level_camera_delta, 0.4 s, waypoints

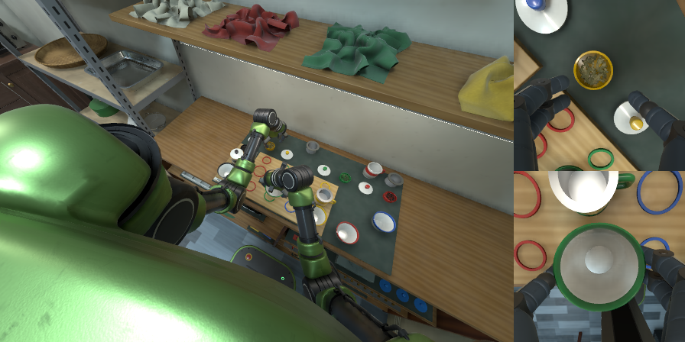R 77 678 313, 9 98 15, 90 -1 -43, 73, tips 0 -46 145, 12 45 146, -12 43 147. L 90 707 600, -5 99 16, 96 0 29, 63, tips 0 41 145, 12 -40 147, -12 -39 146. Base. Camera 1630, 0 86 51, 100 0 0

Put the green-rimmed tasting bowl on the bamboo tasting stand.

R483534503500497501486t500514499i500488500m500489499 L489503513500498500500t500500500i500500500m500500500 B500500500
